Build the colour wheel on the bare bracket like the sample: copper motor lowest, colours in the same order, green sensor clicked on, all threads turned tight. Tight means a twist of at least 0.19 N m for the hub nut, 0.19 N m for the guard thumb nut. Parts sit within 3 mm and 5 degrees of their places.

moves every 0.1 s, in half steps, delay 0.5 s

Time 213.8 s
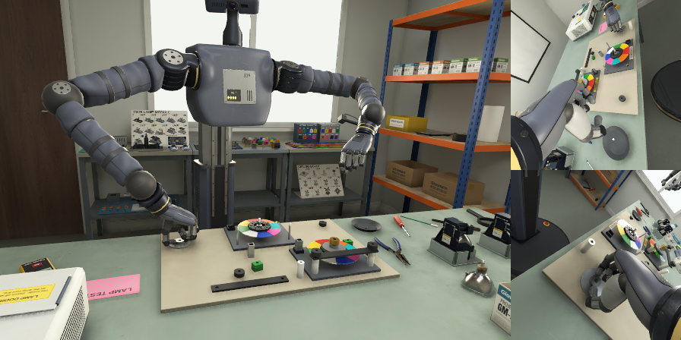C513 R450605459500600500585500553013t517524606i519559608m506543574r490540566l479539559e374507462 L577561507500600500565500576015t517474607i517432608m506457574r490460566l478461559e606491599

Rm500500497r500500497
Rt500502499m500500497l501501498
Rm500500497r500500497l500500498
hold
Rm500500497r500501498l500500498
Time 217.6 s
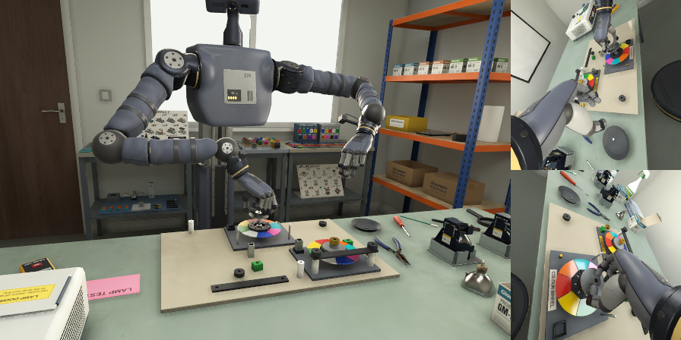C513 R506589474500600499596500473011t517527606i518560608m507544565r490541558l478541553e403539463 L577561507500600500565500576034t515478624i524429626m506428625r490460566l479461559e606491599

R498508501500500497500
R499510498
R499510498
R500512500
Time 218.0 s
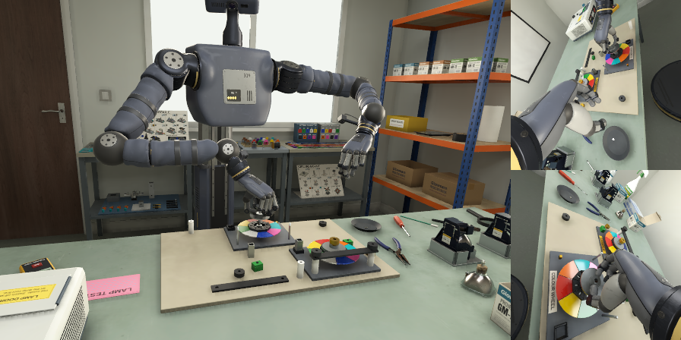C513 R506589474500600499596499473011t517527606i518560608m507544565r490541558l478541553e403539463 L577561507500600500565500576034t515478624i524429626m506428625r490460566l479461559e606491599

R501512502
R498512501t499501499r500501499
R498510501
R500508500
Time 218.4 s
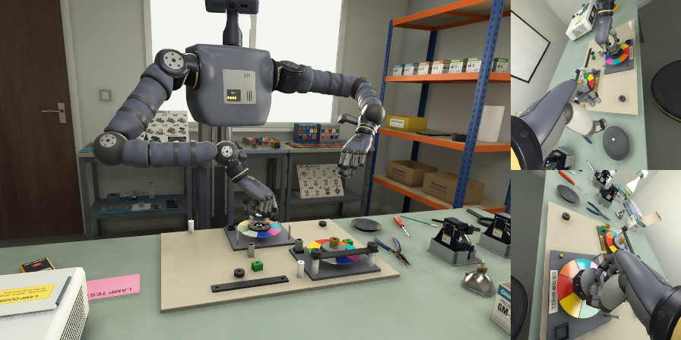C513 R506591474502600499596498473011t517527606i518560608m507544565r490541558l478541553e402539464 L577561507500600500565500576034t515478624i524429626m506428625r490460566l479461559e606491599

R500504500
hold
hold
hold
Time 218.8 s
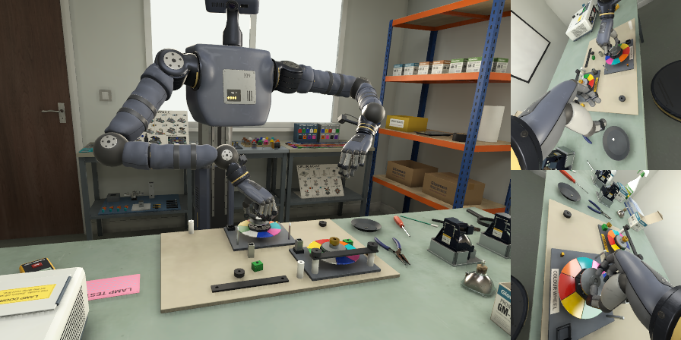C513 R506593474502600499596498473011t517527606i518560608m507544565r490542558l478541553e402540465 L577561507500600500565500576034t515478624i524429626m506428625r490460566l479461559e606491599

R500506500
R500512500
R500512500
R500508500
Rt500501500i500499500
R498504501t500499500i500501500
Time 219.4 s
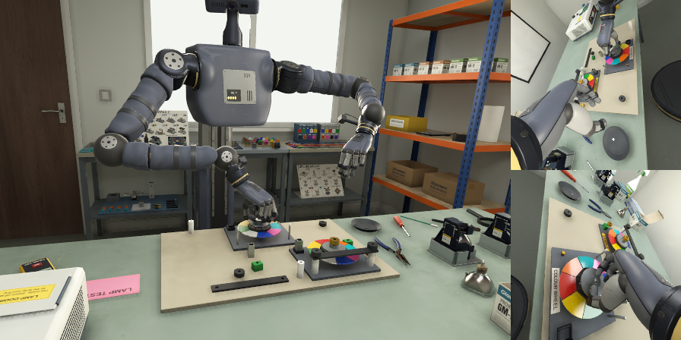C513 R506594474502600499596498473011t517526606i518560608m507544565r490542558l478541553e402540465 L577561507500600500565500576034t515478624i524429626m506428625r490460566l479461559e606491599

Rt500497500i500502500
R500504500t500496501i500504500
Rt499495501i499505500
Rt499493501i498511500m500499504r500498503l500500502
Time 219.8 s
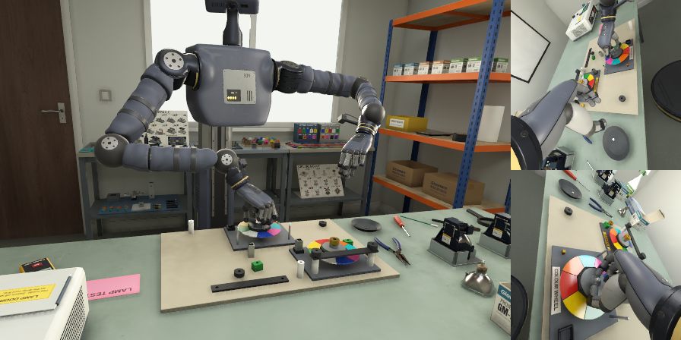C513 R506596474502600499596498473011t517526606i518560608m507544565r490542558l478541553e402541466 L577561507500600500565500576034t515478624i524429626m506428625r490460566l479461559e606491599

Rt499493500i498511500m500500506r500497504
Rt500494500i498510500m500499507r500498507l501499505
Ri499507500m500500505
Rt501500500i500501500m500500504r500501504l501499505
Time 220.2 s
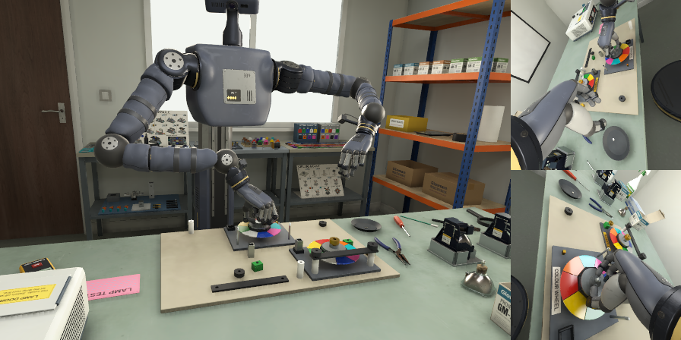C513 R506596474502600499596498473015t516524606i518563607m507544565r490542558l478541553e403541466 L577561507500600500565500576034t515478624i524429626m506428625r490460566l479461559e606491599

Rt501503500i501495500m500500501r500501501l500500501
Rt501504499i501493499m500500497r500500497l500500498
hold
Rt500502500r500500497
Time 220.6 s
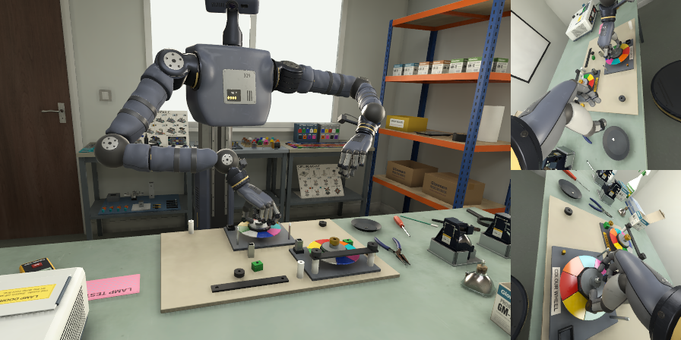C513 R506596474502600499596498473026t516518606i516575607m507543572r490540564l479540557e403541466 L577561507500600500565500576034t515478624i524429626m506428625r490460566l479461559e606491599

Rm500500497r500500497l500500498
Rm500500497l500501498
Rm500500497r500500497l500501498
Rt500502500i500497500m500500497r500501498l500501498
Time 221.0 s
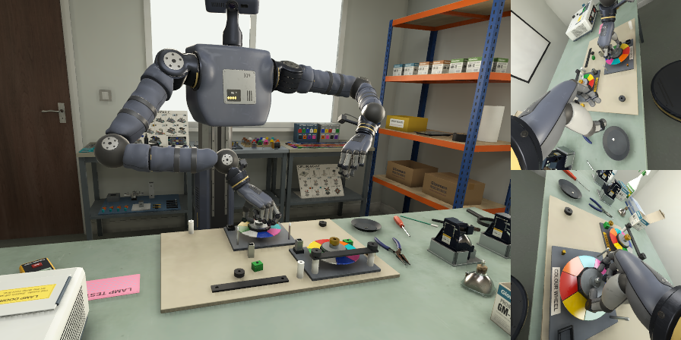C513 R506596474502600499596498473023t516520606i517573607m507544572r490540564l479540557e403541466 L577561507500600500565500576034t515478624i524429626m506428625r490460566l479461559e606491599

Rt501501500i500502501m500500506r500500506l500499505
Rt501500501
R500500500
R500486500t501499502i499503502m500500503
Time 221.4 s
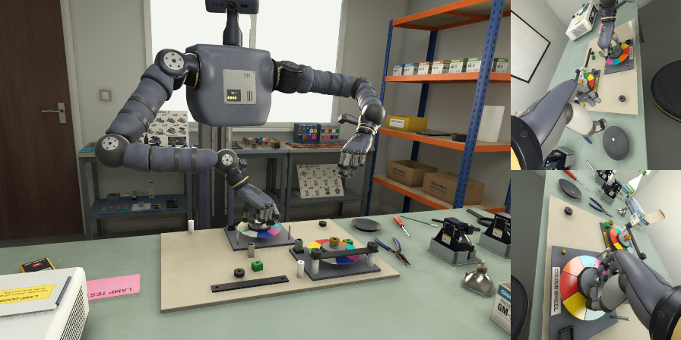C513 R506596474502600499596498473019t516522605i517569606m507544567r491540560l479540554e403541466 L577561507500600500565500576034t515478624i524429626m506428625r490460566l479461559e606491599

R500468500
R500446500i499500500e501480482
R500432500i500499500
R500440500t499500499
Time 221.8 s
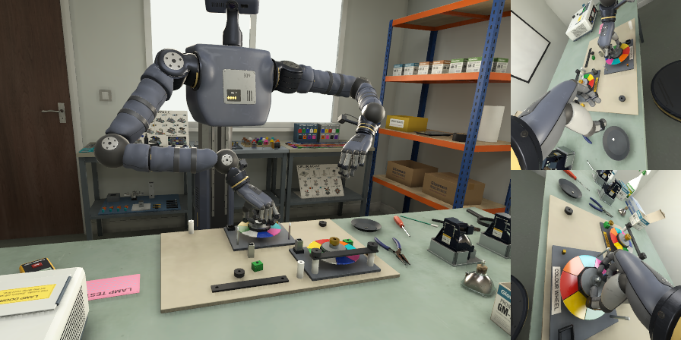C513 R506596474502600499596498473018t516524605i517570607m507543572r491540565l478539559e403541466 L577561507500600500565500576034t515478624i524429626m506428625r490460566l479461559e606491599

R500454500
R500474500
hold
hold
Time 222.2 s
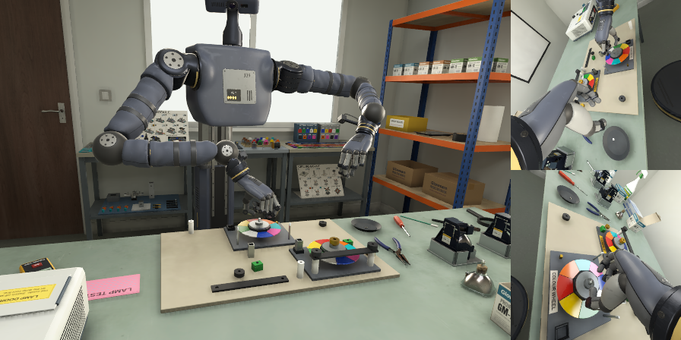C513 R506586474502600499596498473020t517523607i517571608m507543574r491540566l478539559e403537463 L577561507500600500565500576034t515478624i524429626m506428625r490460566l479461559e606491599

R500500500
Rt501499503i500502504
Rt501492512i498511513
Rt501480517i498525516
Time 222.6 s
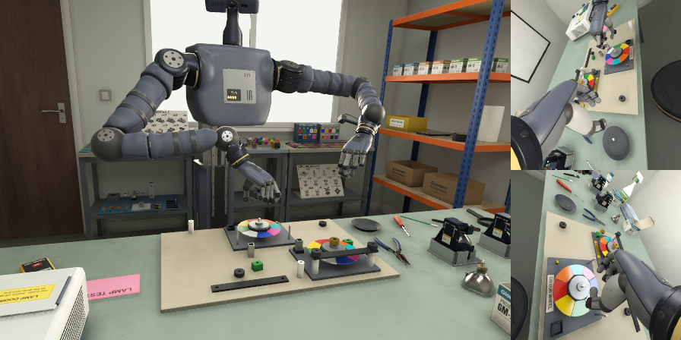C513 R506580475502600499596498473019t516523606i517571608m507543574r491540566l478539559e403536461 L577561507500600500565500576034t515478624i524429626m506428625r490460566l479461559e606491599

Rt500473514i499527511
Rt499476507i501522503
Rt500483500
Rt498492499
Rt499496499i500501500
hold
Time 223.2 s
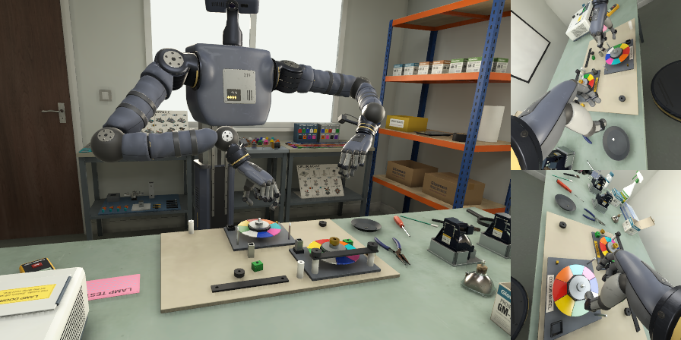C513 R506580475502600499596498473041t517510621i514589624m507543574r491540566l478539559e403536461 L577561507500600500565500576034t515478624i524429626m506428625r490460566l479461559e606491599

Rt499506501i499498501
R500500483500504500500t499511501i499490501
R500500463500510500500t500511501i500488501
R500498436500518500500t500512500i500486500
R497498415500528500500t500512500i500488500
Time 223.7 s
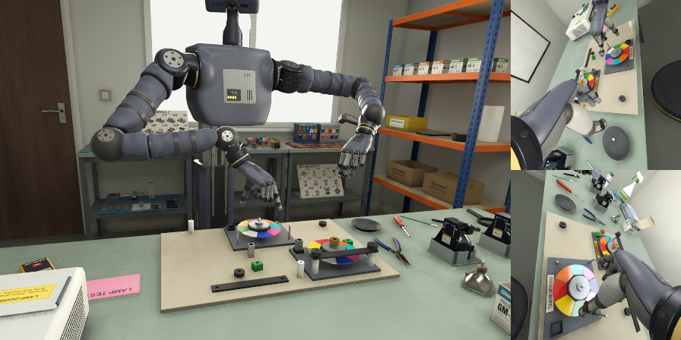C513 R506580475502600499596498473071t516488623i516605624m507543574r491540566l478539559e403536461 L577561507500600500565500576034t515478624i524429626m506428625r490460566l479461559e606491599

R497500398500538500500t500512500i500488500
R497502392501546502500t500513500i500487500e510494490
R497508392501552502500t500512500i500488500
R497518392498554501500t500510500i500488500
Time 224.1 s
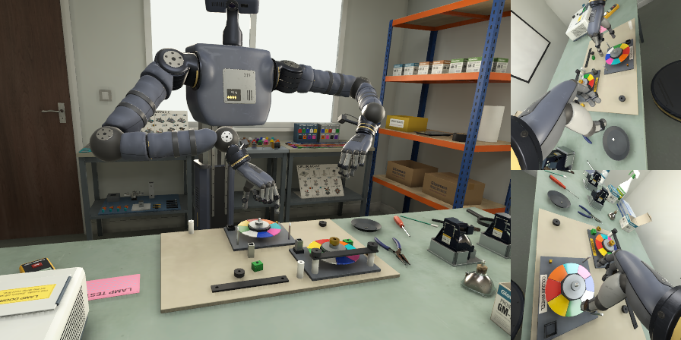C513 R506580469502600499595498468054t515499624i515594625m507543574r491540566l478539559e403535460 L577561507500600500565500576034t515478624i524429626m506428625r490460566l479461559e606491599

R498540414498552501500t500509500i500495500
R498560440500548500500t500507500i500495500
R499560468500534500500t500501499i500496499m500500499
R500548487498518501500t500500499i500498500m499500500
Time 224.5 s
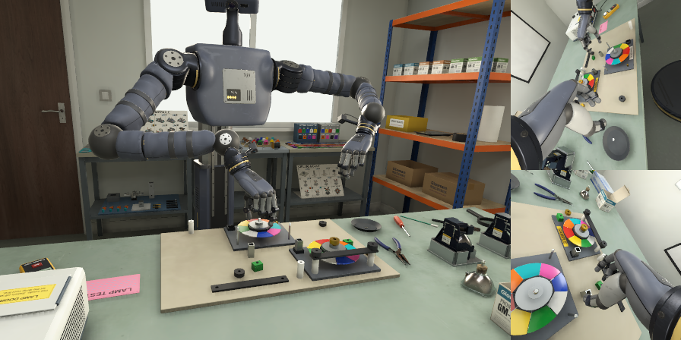C513 R505580444501600500578500437029t515515625i515576625m507543574r491540566l478539559e404534458 L577561507500600500565500576034t515478624i524429626m506428625r490460566l479461559e606491599

R500528500t500502500i500498500
R500510503t501507499i501495499m500500498r499500498l501500498
Rt500499500i499500500m500500501r499500500l501500500
R500500500t500500501i500501500
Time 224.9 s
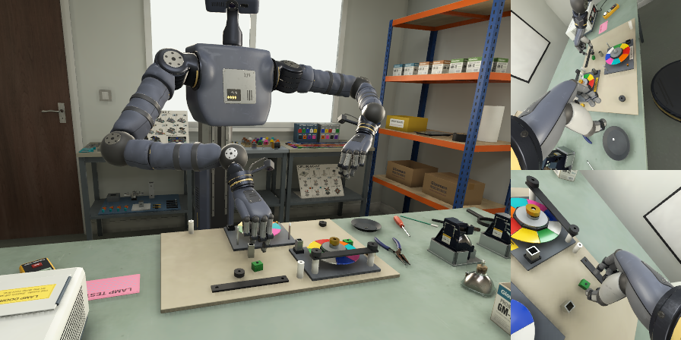C513 R505591429500600501552500415017t515524624i515569625m507543574r491540566l478539559e411540461 L577561507500600500565500576034t515478624i524429626m506428625r490460566l479461559e606491599

Rt499498501r500500501l500500501
R500512500500502500500
R500526500500504500500
R498528501
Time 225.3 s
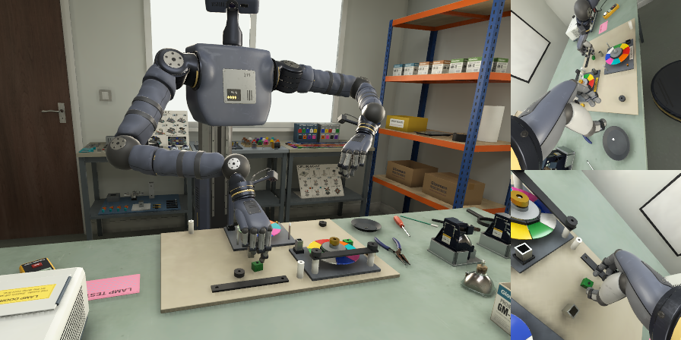C513 R505594429500600500550500413012t516527624i516565625m506543573r490540565l479539558e412541463 L577561507500600500565500576034t515478624i524429626m506428625r490460566l479461559e606491599

R498520501e500502500
R500510500
hold
hold
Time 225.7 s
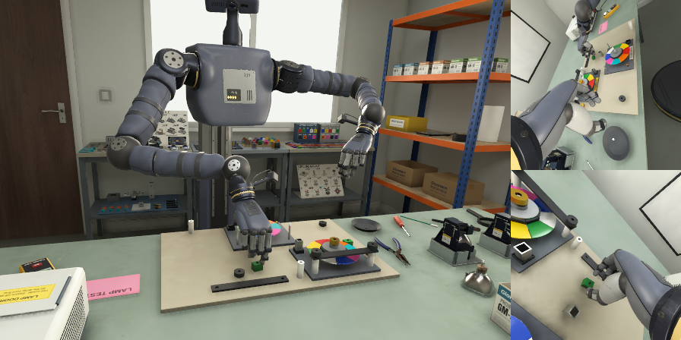C513 R505597429500600500549500413015t515525625i515568625m506543575r490540566l479539559e413542464 L577561507500600500565500576034t515478624i524429626m506428625r490460566l479461559e606491599

Rt500506500i499496500
hold
Rt500506500i500496500
Rt500505500i500495500
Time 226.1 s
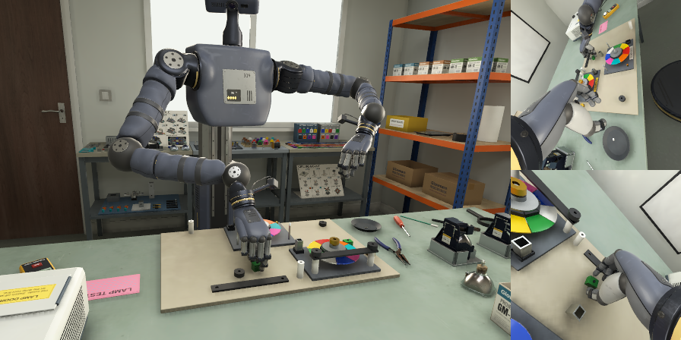C513 R505600429500600500548500412015t515525625i515568625m506543575r490540566l479539559e413543464 L577561507500600500565500576034t515478624i524429626m506428625r490460566l479461559e606491599

Rt500505500
Rt500505500i500495500
Rt500503499i500497499m500500499
Rt501508497i501492497m500500498r500500498l500500499
Rt501512495i502488495m500500497r500500497l501500497
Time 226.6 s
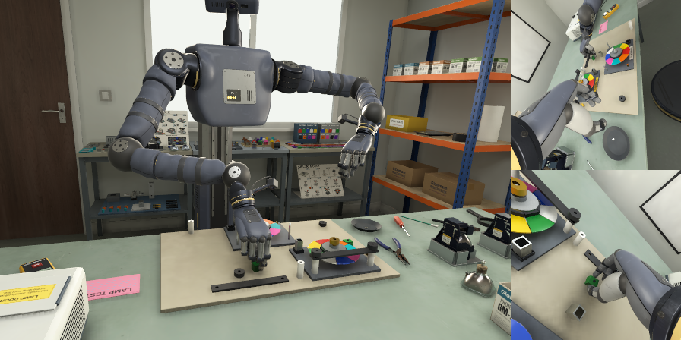C513 R505600429500600500548500412007t515532625i515564625m506543575r490540566l479539559e413543464 L577561507500600500565500576034t515478624i524429626m506428625r490460566l479461559e606491599

Rt501513495i502488496m500500497
Rm500500497r500500497
Rm500500497r500500497l501500498
Rm500500497l500500498
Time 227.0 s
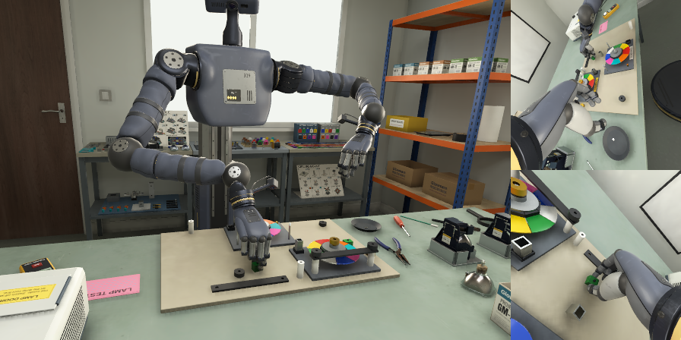C513 R505600429500600500548500412005t515533625i515563626m506543574r490540566l479539559e413543464 L577561507500600500565500576034t515478624i524429626m506428625r490460566l479461559e606491599

Rt502512497m500500497r500500497l500500498
Rm500500497l500500498
Rm500500497r500501497l500501498
hold
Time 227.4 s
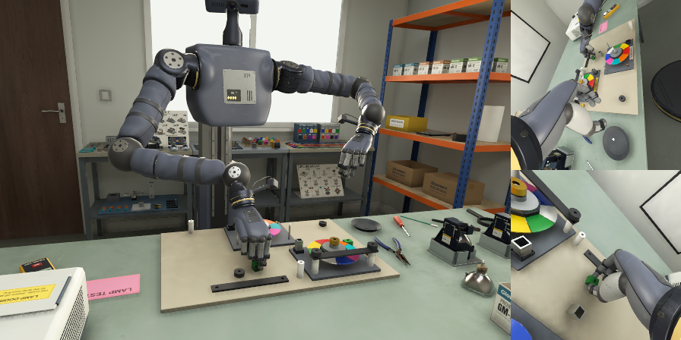C513 R505600429500600500548500412003t515534624i515562625m506543571r490540562l479539556e413543464 L577561507500600500565500576034t515478624i524429626m506428625r490460566l479461559e606491599

R500492500500496500500t501512496m500500497l500501498 L505500504
R500472503500488500500 L520500510
R500454507500472500500m500501498r500501499l500501499 L537500520
R504444519500450500500 L554500532
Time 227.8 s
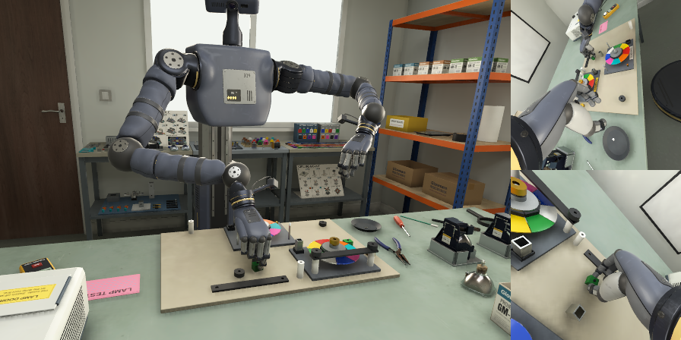C513 R505600429500600500548500412004t515534624i515562625m506544567r490540559l479539554e413543464 L577561507500600500565500576034t515478624i524429626m506428625r490460566l479461559e606491599

R508446534500432500500 L566500538
R510458547500422500500m500501499r500501499l500501499 L566500538
R513472558500416500500e483448468 L559500533
R516484565502416499500e499454468 L546500525
